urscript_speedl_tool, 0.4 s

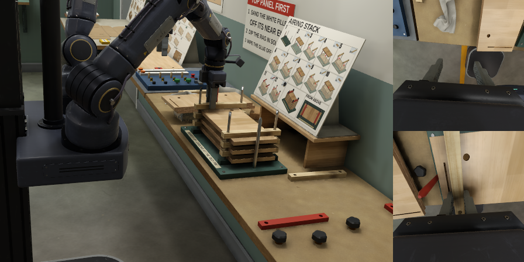R 85 485 1521, 0 100 0, 33 0 -95, 21. L -105 379 1809, 0 100 0, 33 0 -94, 66. Base. Camera 606, 3 36 93, 100 -8 0

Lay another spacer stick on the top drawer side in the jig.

speedl(in_tool([-0.001, 0.000, 0.008, -0.01, -0.01, 0.00]), a=5) # right
rq_move(171) # right
speedl(in_tool([0.000, 0.000, 0.000, 0.00, 0.00, 0.00]), a=5) # left
rq_move(102) # left
set_base([0.000, 0.000, 0.000])
